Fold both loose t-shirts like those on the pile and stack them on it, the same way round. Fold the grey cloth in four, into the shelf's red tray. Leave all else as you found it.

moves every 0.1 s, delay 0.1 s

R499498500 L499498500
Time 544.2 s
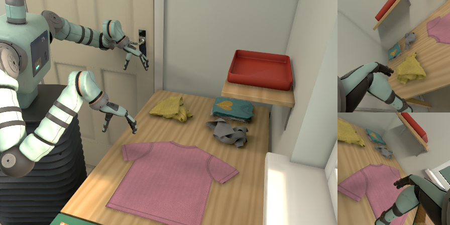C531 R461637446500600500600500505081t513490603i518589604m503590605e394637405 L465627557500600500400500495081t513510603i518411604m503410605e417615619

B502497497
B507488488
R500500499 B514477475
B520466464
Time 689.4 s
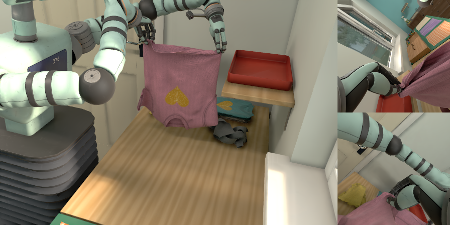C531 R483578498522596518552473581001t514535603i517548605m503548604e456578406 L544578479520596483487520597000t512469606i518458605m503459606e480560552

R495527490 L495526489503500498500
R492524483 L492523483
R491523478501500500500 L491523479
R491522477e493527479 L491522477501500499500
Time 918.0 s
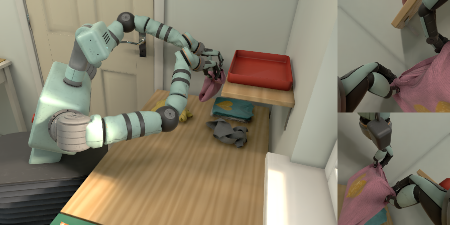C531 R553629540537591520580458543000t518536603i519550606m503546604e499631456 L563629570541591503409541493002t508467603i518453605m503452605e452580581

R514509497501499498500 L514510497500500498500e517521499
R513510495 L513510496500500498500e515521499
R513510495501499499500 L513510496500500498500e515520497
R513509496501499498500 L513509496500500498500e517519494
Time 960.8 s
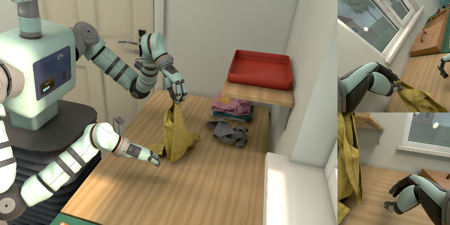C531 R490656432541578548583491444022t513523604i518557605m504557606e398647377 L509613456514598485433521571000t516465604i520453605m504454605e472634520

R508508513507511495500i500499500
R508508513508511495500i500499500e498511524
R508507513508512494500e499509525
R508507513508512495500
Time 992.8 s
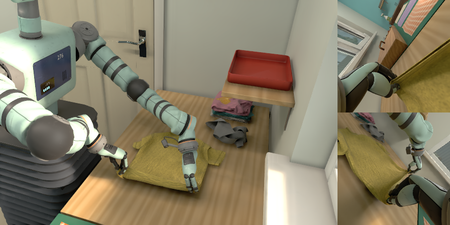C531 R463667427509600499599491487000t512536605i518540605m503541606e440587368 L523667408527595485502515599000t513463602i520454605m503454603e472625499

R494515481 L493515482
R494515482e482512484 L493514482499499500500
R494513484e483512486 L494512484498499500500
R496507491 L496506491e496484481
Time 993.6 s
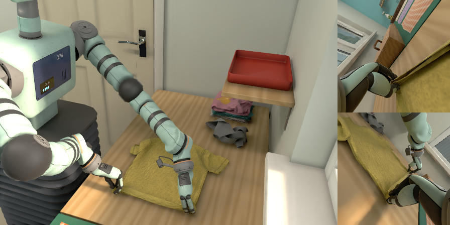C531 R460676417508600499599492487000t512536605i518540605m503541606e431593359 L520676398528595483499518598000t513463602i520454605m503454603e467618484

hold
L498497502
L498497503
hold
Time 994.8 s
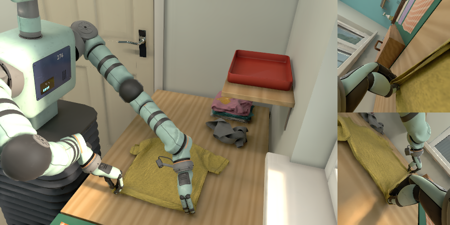C531 R460676417508600499599492487000t511537604i517542605m503543606e431592359 L520676397528594481500520598000t512464602i518452605m503452604e467619485

R499498500t503495500i500505500m501503499 L498497500497500500500t500511502i499495501m500496501e504500503
R499496500t503490499i500510499m501508499 L498497499497499500500t500510501i500493501m500493501e501500500
R498494499t501493500i500505500m500502500 L496496496496498499500t500502500i500498500m500498500e499501499
R497493498t500489500i500509500m500506501 L496496495495498499500t500504500i500495500m500495500e498500499
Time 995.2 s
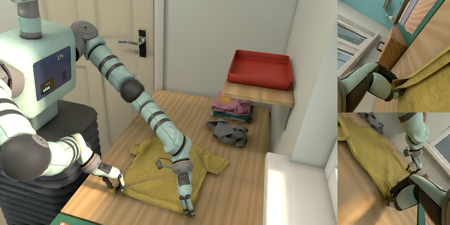C531 R460675416508600499599492487008t514529604i518550605m504550605e431592358 L520675396528593477499524597020t513478605i517445606m503445606e468619486

R496493499t499495501i500503501 L495497496495498499500t500501500i500499500m500499500e498500498
R497493499i500503500m500505500 L496496496495499499500t500504500i500496500m500496500e498501498
R497493499t499499500i500502500m500504500 L496494496496499499500i500497500e499500498
R497489499 L496489498498498501500e505497503
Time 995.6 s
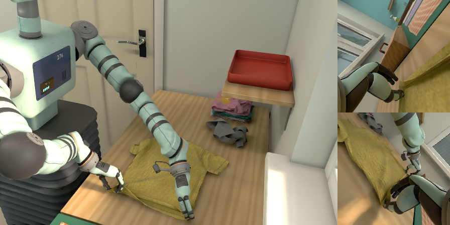C531 R459673415508600499599492487020t513523605i518556605m504555605e429590357 L519675393530591471497531595026t513480605i518442605m503442606e467620485

R497485499t500498500m500502500 L497483500501498502500e510493507
R496483500t500498500i500501500m500502500 L497481502502498502500e511493507
R496484499t500498500i500501500 L495481504502498502500t500501500i500499500m500499500e511496510
R498488500i500501500 L490483517502496504500e515505528
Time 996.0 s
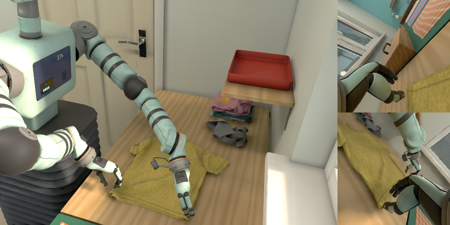C531 R457666414508600499599492487024t513521604i518557605m504557605e428586355 L518668392529592473493530595029t513482604i518440605m503440605e471618488

R499492501t500498500i500502500m500501500 L485486533502493505500t500501500m500499500e516515544
R499494502t500499500i500501500 L483487540502491506500e510519546
R500494502t500499500i500501500m500501500 L483487541503490506500t500501500i500499500m500499500
R500494501m500501500 L484488540503490506500
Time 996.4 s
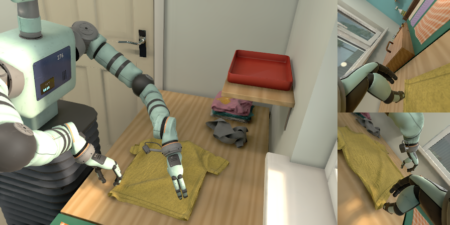C531 R457664414508600499599492487026t513520604i518559605m504559605e427583354 L511663406524595480480526595031t513482604i518439606m503439605e477623505

R499494501t500499500i500501500m500501500 L484488539503491506500t500501500i500499500m500499500
R499494501m500501500 L483488539503491506500t500501500
R499494501t500498500i500501500m500501500 L484488539503491506500t500502500i500499500m500499500
R499495501t500499500 L484488539503491506500
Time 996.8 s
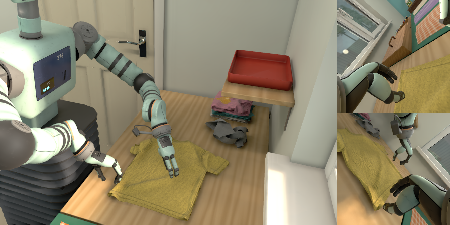C531 R457661414508600499599492487028t512519604i518560605m504560605e427581354 L504658423519597486465520591033t512483604i518438606m503438606e476629521

R499495500 L483490538503490506500t500501500
R499496500 L481495536502489505500
L478501532501488503500
L477505531501487503500
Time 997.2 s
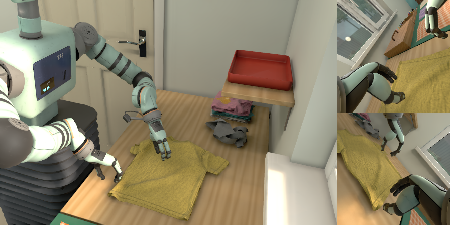C531 R457660414508600499599492487029t512518604i518560605m504560606e426580354 L496655439514599491449515585035t512484604i518437606m503437606e474632533

L477505530500486503500
L477505530500486502500
L477505531500486503500
L477505531500486503500
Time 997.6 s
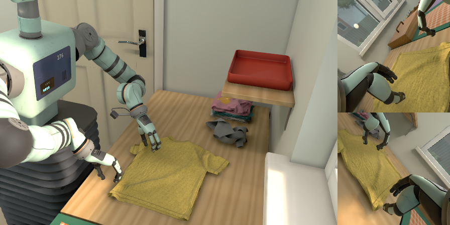C531 R457660414508600499599492487029t512518604i518560605m504560606e426580354 L486657452512599493432513572035t512484604i518437606m503437606e465640542

L477506530501487503500
L477506530501487503500
L477505530500486502500e470513515
L477505530500486502500e468512515
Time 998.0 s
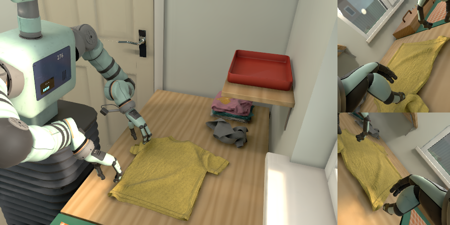C531 R457660414508600499599492487029t512518604i518560605m504560606e426580354 L476660466510599495418511556035t512484604i518437606m503437606e452647549

L478506528501487503500e468510513
L486504517501492502500e480506507
L495501506e493503502
hold
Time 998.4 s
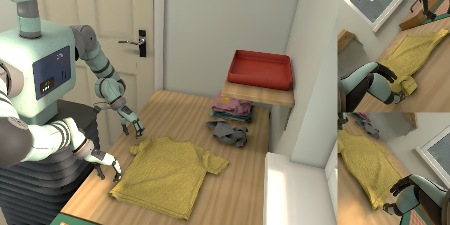C531 R457660414508600499599492487029t512518604i518560605m504560606e426580354 L468662475508600495410509543035t512484604i518437606m503437606e440651555

hold
hold
hold
R499498501 L499499500
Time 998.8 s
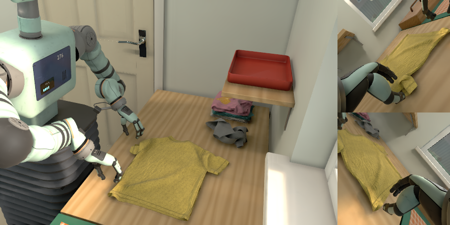C531 R457660414508600499599492487029t512518604i518560605m504560606e426580354 L468662475508600496410509543035t512484604i518437606m503437606e440651555

R499498501 L500500500
L500500500
hold
hold
R499508503499501499500t500499500i500501500m500501500 L498507500500499499500i500501500m500501500
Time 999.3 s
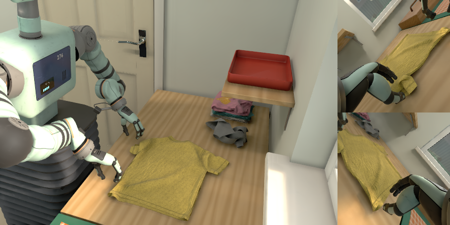C531 R457660414508600499599492487029t512518604i518560605m504560606e426580354 L468662475508600496410509543035t512484604i518437606m503437606e440651555

R499518504499502499500 L496516499500498499500t501495499i500504499m500502499
R500521504500503499500m500501500e508522507 L496519499499498499500t500498500i500503500m500503500
R500520504e506520507 L497517499499498499500t501496500i500503500m500502500
R499516503500501499500e503516505 L498513500t501489498i500507499m500504499
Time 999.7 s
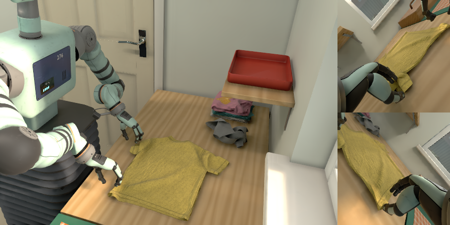C531 R457667415509600498598490484031t512518604i518561605m504561606e429587356 L468668474509599496409510541030t513482604i518440605m503439605e439651556

R499511501e502510504 L498510500t500499500i500501500m500501500
R499510500 L498508500t500493499i500505499m500504499
R499510501 L500508501t499504501i500497500m500499500
R499510501 L500508501i500498500m500499500
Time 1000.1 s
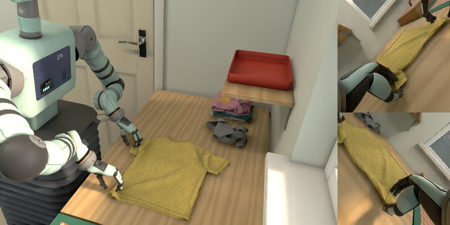C531 R457673416510599498598490483031t512518604i518561605m504561606e430593357 L467674474510599496409511540022t513477604i518443605m503441605e438650558

R499509500e496511499 L499507500
R499505500 L499504500
hold
Rt501501500i500499500m500499499 Lt501500500
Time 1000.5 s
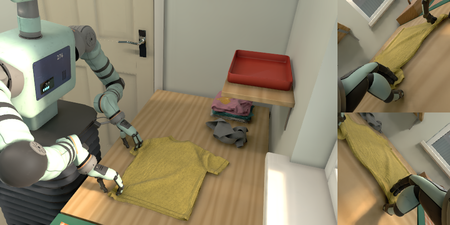C531 R457677416510599498598490484031t512518604i518561605m504561606e429596357 L467677474510599496409511540025t512478604i518442605m503441605e438650559

Rt501506499i499495499m500497499 L500501500t501494499i500503500m500502500
Rt502513497i499491498m500495498 Lt501487497i500508498m501504499
Rt502517496i499490498m500494499 Lt502481494i500512497m501506498
Rm500495499 Lt501486496
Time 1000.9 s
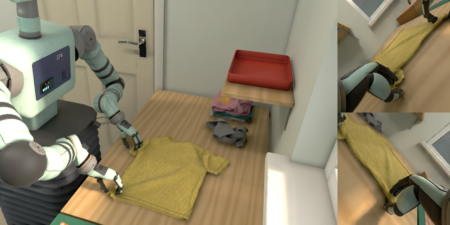C531 R457677416510599498598490484023t513522603i517557604m504559604e429596357 L467677474509599496409510540019t513474603i518444605m503442605e438650559

Rt499491503i501506502m500502502 Lt499510503i500495502m500498502
Rt499486504i501509502m500505502 Lt499516505i500490503
Rt499485504i501510502m500506502 Lt499516504i500489503m499495503
Rt499489502 Lt500507501i500491502
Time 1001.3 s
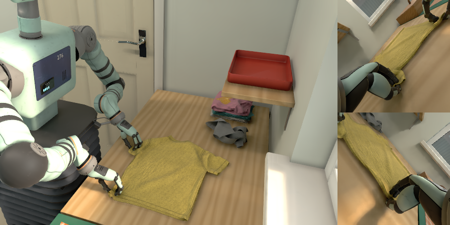C531 R457677416510599498598489484017t513527603i518557605m504558605e429597357 L467677474510599496409511540013t513472603i518447604m504445604e438650559

Rt499492501i500498500m500498500 Lt500504501i500496501m499500501
Li500498501
R499501500t499497501m500496499 Lt500500501i500503500m500503500
Rt500499500m500499499 Lt500498500i500504499m501502499
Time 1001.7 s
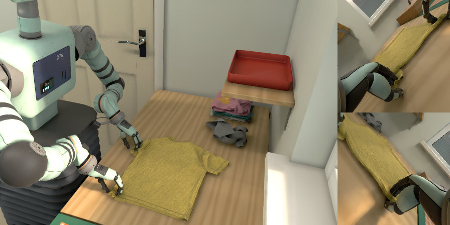C531 R457677416510599498598490484023t513523604i518559606m504559606e429597357 L467677474510599496409511540022t513476604i518441606m503443606e438650559

Rt500507499i500495499m500497499 Lt501490498i500509498m501504499
Rt501514496i499490497m500495498 Lt501484495i500512496m500506498
Rt502519494i499487496m500493498 Lt501483494i500511496m500506498
Rm500494498 Lt501490497i500507498
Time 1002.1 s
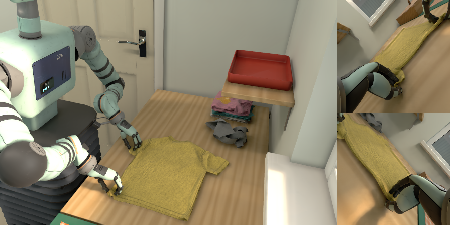C531 R457677416510599498598490483014t513528603i518554605m504555604e429597357 L467677474510599496409511540009t514469603i518449604m504447605e439650559

Rt500503500i500498500m500498500 Lt499512504i500494503m500497502
Rt500506498i500494499m500497500 Lt499508503i500495502m500498502
Rt500507497 Lt500498500i500501500m500502500
R500499500t501510496i500491497m500496499 Lt501485494i500508497m500506498
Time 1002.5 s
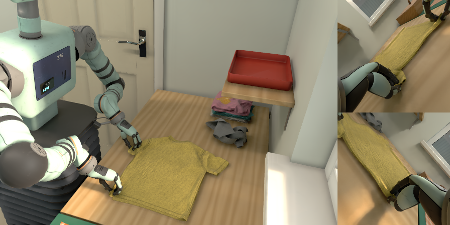C531 R457678416510599498598490483002t514536601i517550604m504551603e429597358 L467677474510599496409511540008t513470604i518450604m503448604e438650559

Rt501511496i500490497m500496499 Lt502481492i499511496m500507498
R500499500i500491497 L500500500t499506502i500497502m500498501
Rt501510496 Lt500499500i500500501m500498501
Rt500508497i499492497 Lt501492498i500505499m500501500
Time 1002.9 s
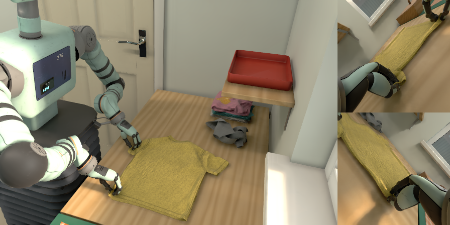C531 R457677416510599498598490483000t514536602i518549604m504548603e429597357 L467677474510599496409511540000t513464602i517453604m503452604e439650559

Rt500505498i499494498m500498500 Lt501489496i500506498m500503499
Rt500511496i499490497m500496499 Lt502486494i499509496m500505498
Rt501513495i500489496 Lm500504499
Rt501514494m500496498 Lt502485493i499510496m500504499
Ri500488495m500495498
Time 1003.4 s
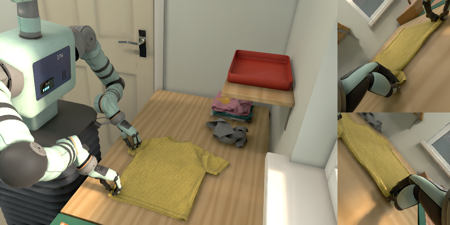C531 R457677416510599498598490483000t514537602i518549605m503547604e429597357 L467677474510599496409511540000t513463602i517453604m503453604e439650559

hold
Lt502485493m501504499
Rt501514494
hold
Lt502484493i500511496m500504498
Rt501515493i498487495
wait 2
R500497500m501496499 L498496502i499511495m500505498
R500494499500500501500t501515493 L496491503
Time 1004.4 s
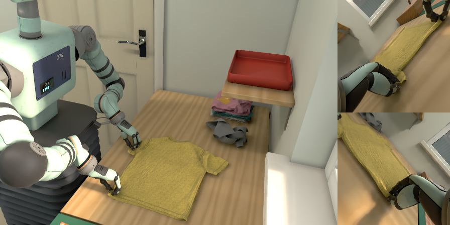C531 R457677416510599498598490483000t514537602i517549605m503546603e429597357 L467677474510599496409511540000t513463603i518453604m503454604e439650559

R500493499500500502500 L495488503e499500500
R500493499 L494487503e499500500
R501493499500500501500m500496498 L494487504
R501492499500500502500 L496486503
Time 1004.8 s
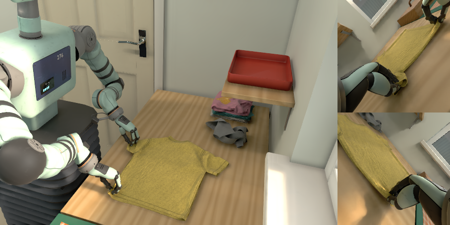C531 R458675415508600498598492483000t514537602i517549605m504545604e429594357 L465672475510599496409511540000t512463603i517453604m503454604e438650559

R502491498501500504500 L502482500501500502500
R504491498501500505500 L508479498502500504500
R506491498501501505500 L512478496502500504500e507505479
R507491498501501506500 L515479496502500504500e509505477
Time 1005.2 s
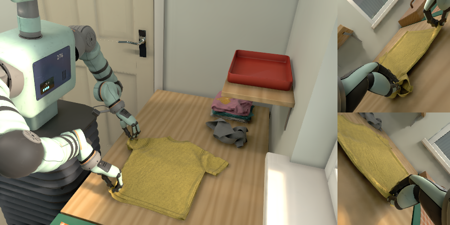C531 R459672414502600500599498483000t514537602i517549605m504545604e429589356 L467664475505600497409506540000t512463603i517453604m503454604e436652555

R507492498501500506500 L517481495502500504500e508505474
R508493498501500506500 L519483495502500504500e509504473
R508493497501501506500 L520484494502500504500e511501474
R509494497501501505500 L521487494502500504500e513499475
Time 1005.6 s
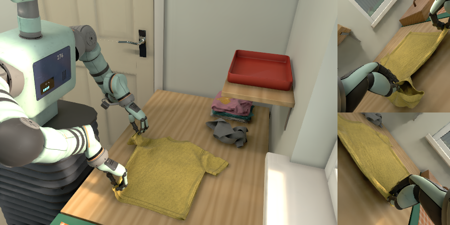C531 R463669413492600501598508482000t514537602i517548605m504545604e430582357 L475657473498600500409498540000t512463603i517453604m503454604e440654544

R510495497501500505500 L523489494502499504500e515496478
R510496497501500506500 L523492494502499504500
R510497497501501506500 L524494494502500503500
R510498497501501505500i499487495 L524496493502500503500
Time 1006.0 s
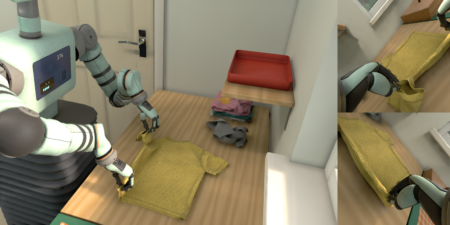C531 R467667412484599503597517482000t514537603i517548605m504545604e431577358 L486653470491600503409491540000t512463603i517453604m503454604e446653533

R510499497501500505500 L524498493502500504500
R510499497501500506500e507492507 L524501494502500504500
R510500497501501506500e508493508 L524504494502500504500
R510501497501501505500e506496506 L523506494501500504500
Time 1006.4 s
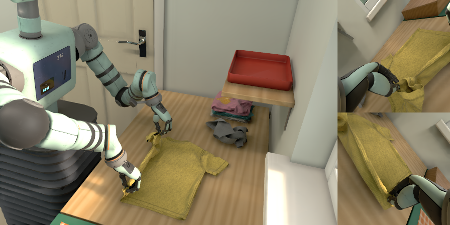C531 R472668410475597505595525481000t514536603i517548605m504545604e433573360 L497654467484599507410483539000t512463603i517453604m503454604e455649528

R509502497501500505500 L521507495501500503500
R508503497501500506500 L519509495502500503500
R507503498501501506500 L518512495502500504500
R507504498501501505500 L517514496502500504500
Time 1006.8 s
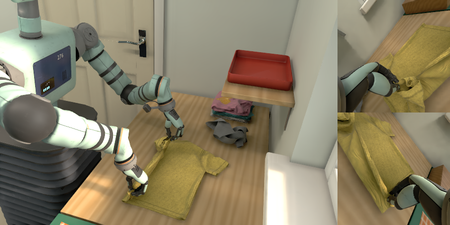C531 R476669409466594507592534481000t514536603i516548605m504545604e436572362 L507658464478597510411476539000t512463603i517454604m503454604e461645526

R507505498501501505500 L515515497501500503500
R505505499501500505500 L512516497501500503500
R504505499501500505500 L510518497502500504500
R503506499501501506500 L508518498502500504500
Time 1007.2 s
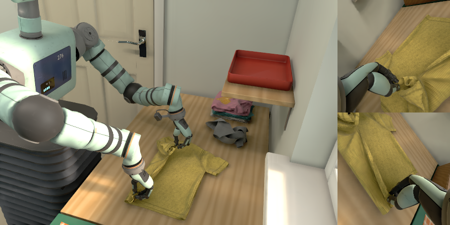C531 R479672408459591509589542481000t514536603i516548605m504545604e438574365 L513666463471595513413469538000t512463603i517454604m503454604e464642524

R502507499501501506500 L505519499501500504500
R501506500501500505500 L502518499501500503500
R500503500 L500510500501500502500
R499500500
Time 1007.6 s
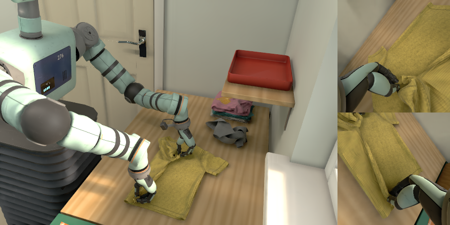C531 R480675408451587510585550481000t514536603i516548605m504545604e440577367 L515674462466593515415463537000t512463603i517454604m503454604e466640522

R499499500500500500500 L499498500
hold
hold
hold
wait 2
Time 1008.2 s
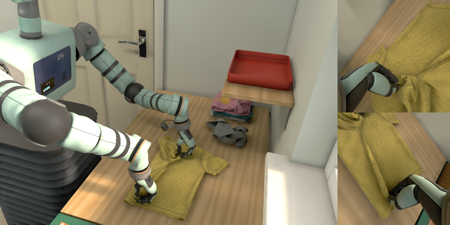C531 R480675408451587510585550481000t514536603i516548605m504545604e440577367 L515675462465593515415462537000t512463603i517454604m503454604e466640521

hold
L500498501
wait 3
R496495502 L496493501
R493492502 L493488503
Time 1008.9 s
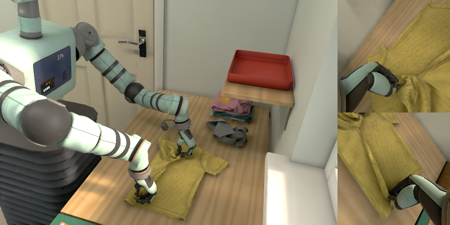C531 R480675408451587511585550481000t514536603i516548605m504545604e440577367 L515674462465593515415462537000t512463603i517454604m503454604e466640521

R493491502 L492486504
R493491503 L492487503
R493494503 L492492503
R494498502 L493498504
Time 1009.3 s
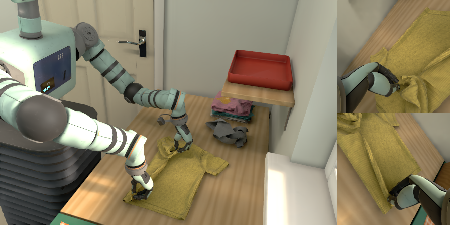C531 R477672409451587510585550481000t514536603i516548605m504545604e439574366 L512669463466593515415463537000t512463603i517454604m503454604e465641522

R494499502 L493500504
R494500502 L493500503
R497502501501500501500 L496504502501500501500
R500504500501500502500 L500507500501500502500
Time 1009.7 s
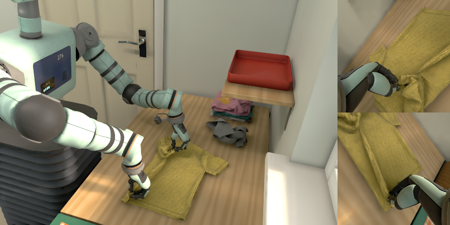C531 R475672409451587511585550481000t514536603i516548605m504545604e439574366 L510670464465593515415462537000t512463603i517454604m503454604e463643524

R501506500500500502500 L502508499
R500506500500500502500 L502507500501500502500
R500503500 L500504500
L499500500
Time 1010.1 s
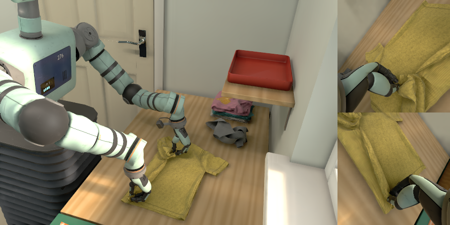C531 R475675409448585511583553482000t514536603i516548605m504545604e440576366 L511674464462591517417459537000t512463603i517454604m503454604e463642523

hold
hold
hold
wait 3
L504494497
